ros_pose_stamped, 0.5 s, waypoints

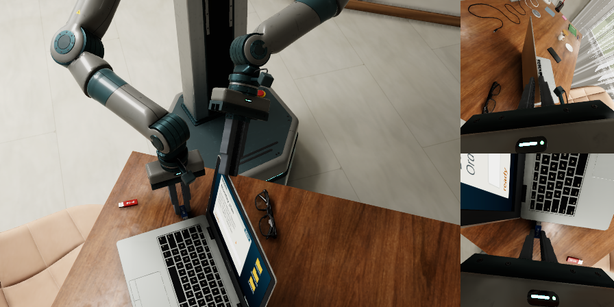R 602 -460 770, 8 0 -100, -16 -99 -1, 15. L 702 -379 985, 57 -52 -63, -13 -82 56, 13. Camera 1321 -711 1901, -56 30 -77, 48 88 -1
right_pose: {position: {x: 0.6022, y: -0.4602, z: 0.7699}, orientation: {x: -0.996, y: 0.079, z: -0.042, w: 0.001}}
right_gripper: {position: 0.0154}
left_pose: {position: {x: 0.7017, y: -0.3792, z: 0.9852}, orientation: {x: 0.903, y: 0.032, z: 0.306, w: 0.301}}
left_gripper: {position: 0.0127}

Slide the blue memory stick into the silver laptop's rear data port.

right_pose: {position: {x: 0.6053, y: -0.4613, z: 0.7703}, orientation: {x: -0.996, y: 0.079, z: -0.042, w: 0.001}}
right_gripper: {position: 0.0000}
left_pose: {position: {x: 0.7013, y: -0.3803, z: 0.9846}, orientation: {x: 0.902, y: 0.032, z: 0.304, w: 0.306}}
left_gripper: {position: 0.0088}
